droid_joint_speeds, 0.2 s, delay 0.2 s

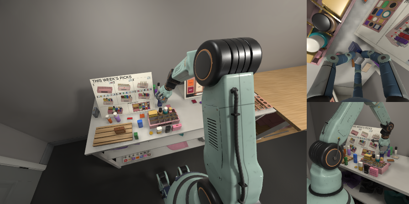R joints 6 29 100 26 34 -32, 540 6 98, 21 22 -95, 97 7 23, 20, tips 0 -16 146, 16 9 146, -17 10 148. Torso joints 249. Base. Camera 49 191 693, 62 -16 -77, -25 -97 0

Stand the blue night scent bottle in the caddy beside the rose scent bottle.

[0.08, -0.10, -0.25, -0.22, 0.66, -0.94, 0.97, 0.000, 0.006, -0.002, -0.014, -0.007, -0.008, 0.012, -0.006, -0.010, 0.000, 0.000, 0.000, 0.00]
